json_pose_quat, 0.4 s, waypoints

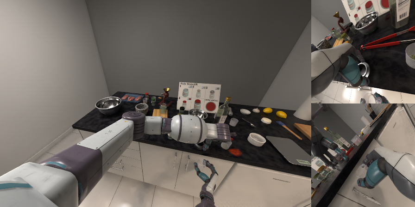R 609 -108 846, 82 53 -20, 54 -84 0, 46, tips 21 24 153, 30 91 155, 6 91 155. L 710 -88 933, -1 -1 -100, -81 -58 1, 61, tips 20 -15 153, 31 -95 155, 5 -98 155. Base. Camera 134 33 1555, 80 31 -51, 37 -93 0
{"right": {"position": [0.609, -0.108, 0.846], "rotation": [0.178, -0.743, -0.218, -0.607], "gripper": 0.046, "thumb": [0.021, 0.024, 0.153], "index": [0.030, 0.091, 0.155], "middle": [0.006, 0.091, 0.155]}, "left": {"position": [0.710, -0.088, 0.933], "rotation": [0.006, 0.889, -0.458, -0.004], "gripper": 0.061, "thumb": [0.020, -0.015, 0.153], "index": [0.031, -0.095, 0.155], "middle": [0.005, -0.098, 0.155]}, "base": [0.000, 0.000, 0.000]}

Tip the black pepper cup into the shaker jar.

{"right": {"rotation": [0.180, -0.742, -0.219, -0.607], "gripper": 0.043, "thumb": [0.022, 0.027, 0.153], "index": [0.030, 0.089, 0.155], "middle": [0.006, 0.090, 0.154]}, "left": {"position": [0.702, -0.104, 0.930], "rotation": [0.005, 0.893, -0.451, -0.002], "gripper": 0.046, "thumb": [0.023, -0.052, 0.146], "index": [0.029, -0.073, 0.151], "middle": [0.006, -0.084, 0.152]}}
